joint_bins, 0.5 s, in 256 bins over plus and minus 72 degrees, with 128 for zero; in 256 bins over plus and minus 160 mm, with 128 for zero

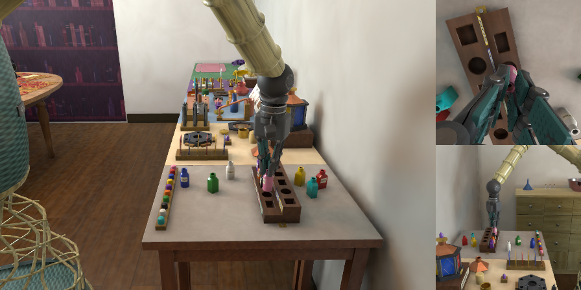R joints 130 18 17 95 -38 -44 -15, 800 -239 112, 0 0 -100, -67 74 0, 10. Torso joints 460. Camera 431 -911 494, 29 87 -39, 95 -32 0

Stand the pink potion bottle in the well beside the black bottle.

127 128 128 127 128 128 127 0 128
